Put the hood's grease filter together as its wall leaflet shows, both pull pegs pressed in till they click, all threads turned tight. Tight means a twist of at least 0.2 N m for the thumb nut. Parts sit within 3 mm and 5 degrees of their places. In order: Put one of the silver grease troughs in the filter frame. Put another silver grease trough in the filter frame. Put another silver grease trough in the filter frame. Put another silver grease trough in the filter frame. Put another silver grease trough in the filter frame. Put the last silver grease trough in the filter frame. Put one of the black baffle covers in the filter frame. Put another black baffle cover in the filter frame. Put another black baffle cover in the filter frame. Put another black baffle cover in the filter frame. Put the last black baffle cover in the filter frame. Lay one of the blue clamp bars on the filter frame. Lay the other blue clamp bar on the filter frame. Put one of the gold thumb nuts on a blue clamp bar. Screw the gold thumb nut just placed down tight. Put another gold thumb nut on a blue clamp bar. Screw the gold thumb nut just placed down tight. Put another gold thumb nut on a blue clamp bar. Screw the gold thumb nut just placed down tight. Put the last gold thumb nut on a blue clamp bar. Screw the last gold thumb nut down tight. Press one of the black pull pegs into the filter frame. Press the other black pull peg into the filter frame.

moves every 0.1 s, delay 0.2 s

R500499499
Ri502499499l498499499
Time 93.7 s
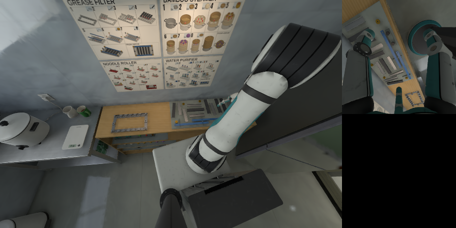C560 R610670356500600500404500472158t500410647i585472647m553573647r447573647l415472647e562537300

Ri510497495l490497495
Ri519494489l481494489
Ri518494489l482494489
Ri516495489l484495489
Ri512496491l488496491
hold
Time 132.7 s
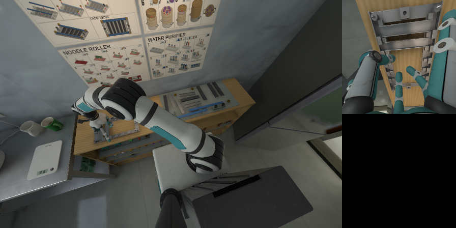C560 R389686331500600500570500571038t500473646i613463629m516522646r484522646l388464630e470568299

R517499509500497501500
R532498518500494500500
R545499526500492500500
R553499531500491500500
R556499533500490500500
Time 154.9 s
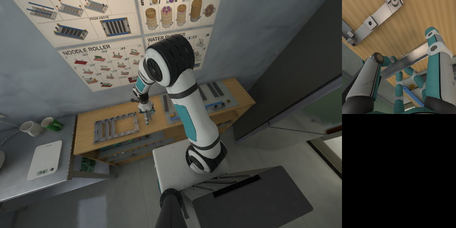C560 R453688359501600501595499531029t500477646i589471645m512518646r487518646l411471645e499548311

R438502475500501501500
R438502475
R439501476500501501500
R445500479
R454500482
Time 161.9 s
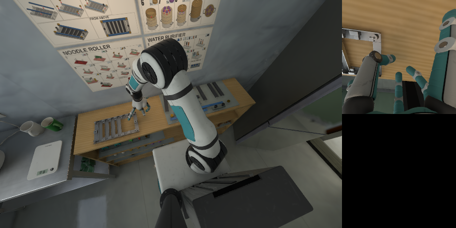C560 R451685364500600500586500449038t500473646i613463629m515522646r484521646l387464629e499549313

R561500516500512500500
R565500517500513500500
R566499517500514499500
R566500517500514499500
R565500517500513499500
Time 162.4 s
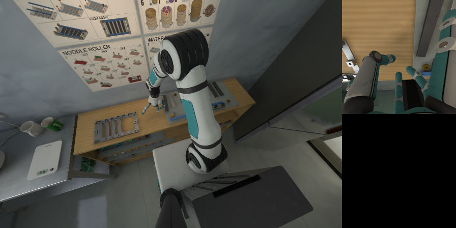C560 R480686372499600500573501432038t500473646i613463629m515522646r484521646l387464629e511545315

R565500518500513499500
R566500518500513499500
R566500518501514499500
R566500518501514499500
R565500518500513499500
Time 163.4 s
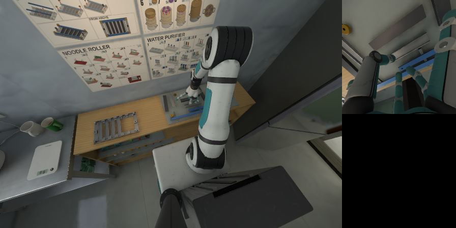C560 R547687390499600500532500405038t500473646i613463629m516522646r484521646l387464629e541546324

hold
hold
R499499499500500500500
hold
R500500500
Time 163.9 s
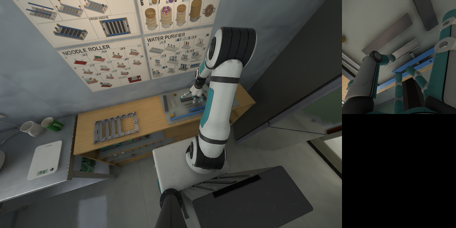C560 R552687391500600500529500404038t500473646i613463629m515522646r484521646l387464629e544547325

R500507500
R500515499
R500524499
R501528499
R501526499
R500520499
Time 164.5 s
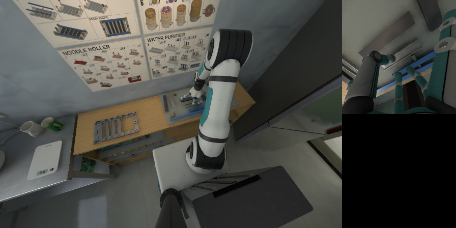C560 R552693391500600500529500404038t500473646i613463629m515522646r484521646l387464629e544550329

R500513499
R500507499
R500503499
hold
hold
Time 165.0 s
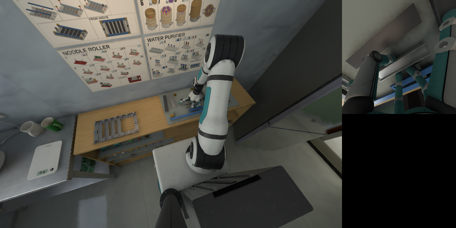C560 R552703391500600500529500404038t500473646i613463629m515522646r484521646l387464629e545556335

Rt500501500m500499500r501499500
Rt500504500m498496500r503497500
hold
Rt500504500m497497500r503496500
Rt500499500m500501500r503496500
Rt500503499i499500501m498498499r501498499
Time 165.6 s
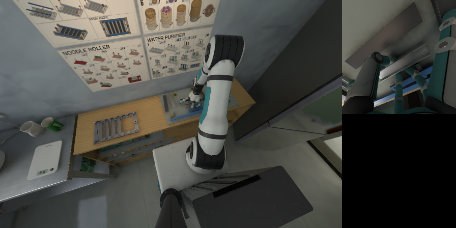C560 R552703391500600500529500404033t500475647i613463629m514520647r486519647l387464629e545556335

Rt500508496i496501503m496494497r503495497l504501504
Rt500512494i494502505m494492495r505493495l506502505
R501499499i494502505m495492496l506502505
R501496499i494502505r505492496l506502505
R500492499i494502505m497492497r503492497l506502505
R500484499i494502504l506502505
R499476499i494502504l506502504
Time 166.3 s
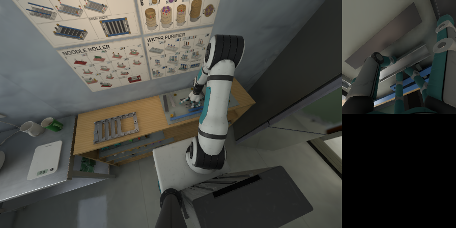C560 R552702391500600500529500404029t500477646i605466636m512519646r488519646l394466635e545555334

R494470497500499500500i494502504m498491496l505501503
R486469495500496500500i493502504r502492496
R473475490500491500500i493502504l505501503
R460483485499487500500
R448492481500483500500i495502503l504502502
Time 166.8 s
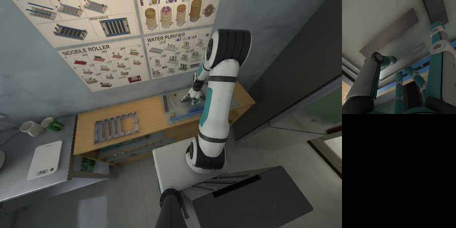C560 R547689390500600500533500406028t500477646i596469642m512518646r488518646l402468641e541546325

R440498479500480500500
R436501477500479501500
R435501477499479501500t500511495m498492497r501492497l503501501
R436501477500479501500
R436501477500479501500l504501502
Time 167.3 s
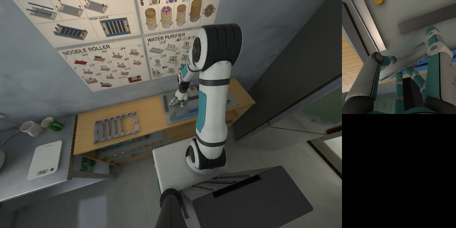C560 R517687380501600500563500422028t500477646i590471645m512518646r488518645l407470643e527543319

R436501477500478501500
R435502478500478501500
R435502478500479501500
R436501477499479501500m499491497r501492497
R436501477499479501500
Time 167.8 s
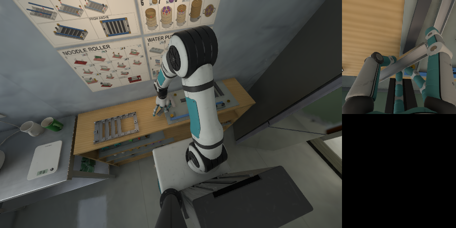C560 R482688368501600501588499453028t500477646i590471645m512518646r487518646l411471645e511544314

R436501478500479501500
R435501478500479501500
R435501477499479501500
R435501478499479501500
R437501478500479501500m499491496r500492497
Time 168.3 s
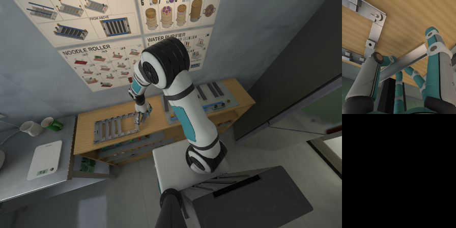C560 R447689357501600500599499490028t500477646i590471645m513518646r487518646l411471646e494550310

R444501480500481501500
R453501483500484501500
R466500488500489501500
R478499493500493501500
R491499497500496501500
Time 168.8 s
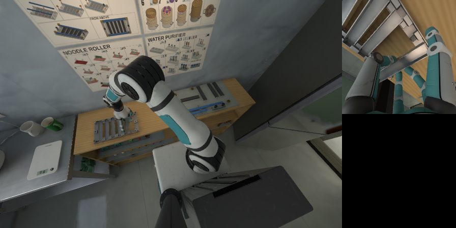C560 R419690347501600500598499522028t500476646i590471645m512518646r487517646l411471646e482558307

R498499499
R501499499
Rm500491497r499492498
R501500499499500501500
R502504499497500503500
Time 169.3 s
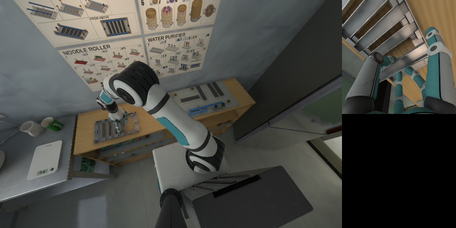C560 R413690346501600500596499529028t500476646i590471645m512518646r487517646l411471646e479560306

R502510499495500505500
R502517500494499507500
R502520500494499508500
R502516499496499505500
R502511499
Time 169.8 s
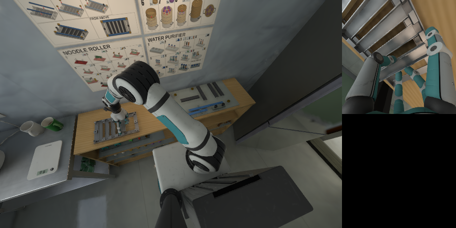C560 R413697345491599492595511529029t500476646i590471645m512518646r487517646l411471646e480563310

R501506499498500500500
R502503500497500500500m501491497r499492497
R504501501498502500500
R505501501499504498500
R504501501499503495500
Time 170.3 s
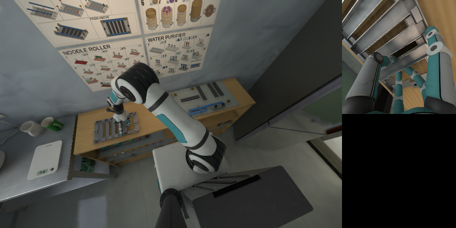C560 R413700345489599488595514529029t500476646i590469645m513518646r487517646l411471646e479565312

R501502501499501492500
R499502502499499494500
R499502502499499499500i497501501
R499503501500500504500
R499503500502501506500
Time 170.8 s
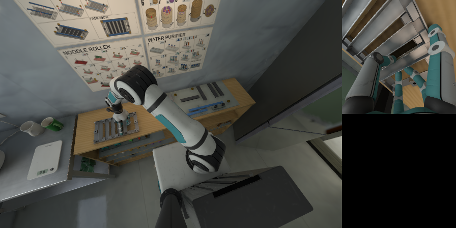C560 R414701346496599488596507527029t500476646i595470643m512517646r486517646l411471646e477568313

R500502500503501505500t500512494i494501503m503491497r501492497
R500501500503500503500
R502500501502498501500
R504500501502495500500
R503501500503496498500
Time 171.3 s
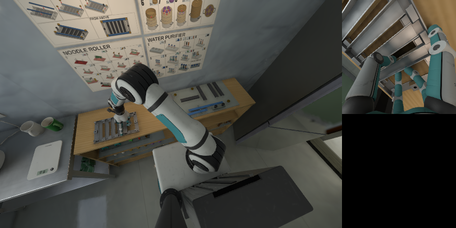C560 R413703346489599492595513528029t500477646i594470643m512518646r485517646l411471645e478566312

R501501499505499496500
R500502497504501497500
R500503496503502498500t500509496i497501502m502493498r501494498l501502501
Rt500503498i499500500m500498499r500498499l502500501
Rt500499500i499500500m499500500r499500500l503499501
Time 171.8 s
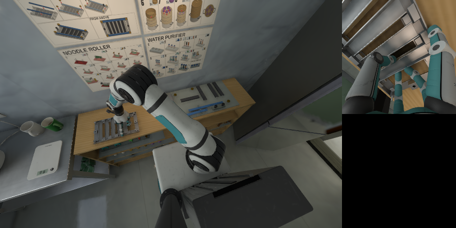C560 R413703346492600496595509529029t500476646i594470643m513517646r486517646l407470643e477566311

R501501499501500500500m500501500
R501501499t500499500r498500500
Ri498501501m501501500r498500500
Rt500499500m502501500r498501500
Rt500499500i498501502m501501500l505500503
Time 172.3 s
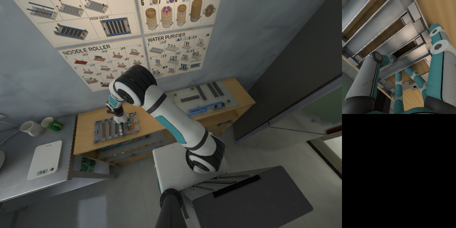C560 R413703346492600497595508529033t500474647i596470641m512519646r484519647l406469642e477566310

R501499499l506500503
R501495499t500500499i496501502l507500503
R502488499501501499500t500501500i496501502l508500503
R503475501502502497500i496501502l507500503
R507465504502504495500i502499499m501501500r500501500l500499500
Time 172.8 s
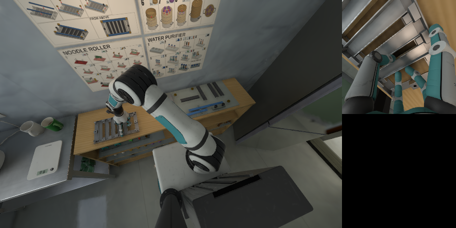C560 R414701345493600497596507529035t500473646i593471643m513520646r483519647l410469644e478564309

R522467513501511495500i511496493l486497493
R539477523501520496500t500499500i514495491m502501500r500502500l481497489
R552486532500528498500i514495490r501502500l481497488
R558491537500531499500i510496492l488498491
R561494538500532500500i507497494m501501501l492498494
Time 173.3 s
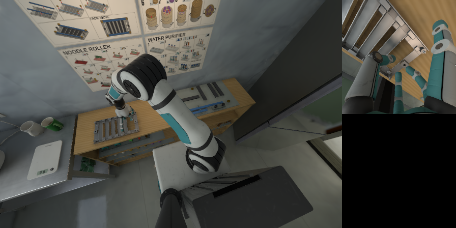C560 R429688355499600500600501501037t500473647i605466636m515521646r484521647l396466636e488555310

R558494536500531500500
R546495528500525499500l497499497
R532496519501517499500
R516498509501509499500
hold
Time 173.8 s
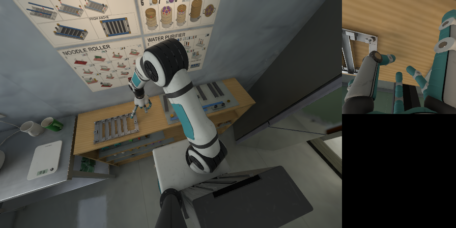C560 R453686370499600499590500455038t500473647i612464630m516522647r484522647l388464630e499550315

hold
hold
R509499502500496500500
R518499507500492500500
R532500513500487500500
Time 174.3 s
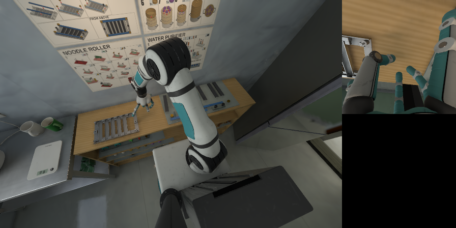C560 R456685372500600500588500452038t500473647i612463630m516522647r484522647l387463629e501550316

R544500518500482500500
R553500522500478500500
R557500523500476500500
R558500523500475500500
R558500523500475500500
